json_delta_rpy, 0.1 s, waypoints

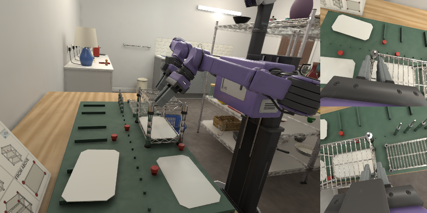R 492 -82 197, 49 1 -87, 0 -100 -1, 20. L 560 158 198, 63 0 -78, -1 -100 0, 20. Base. Camera 771 807 407, -30 -90 -32, -95 28 10

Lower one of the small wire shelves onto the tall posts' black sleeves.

{"right": {"position": {"x": -0.3, "y": 0.0, "z": -0.2}, "rotation": {"roll": 0.0, "pitch": 0.1, "yaw": 0.1}}, "left": {"position": {"x": -1.8, "y": 0.5, "z": 0.1}, "rotation": {"roll": 0.0, "pitch": -0.1, "yaw": 0.4}}}
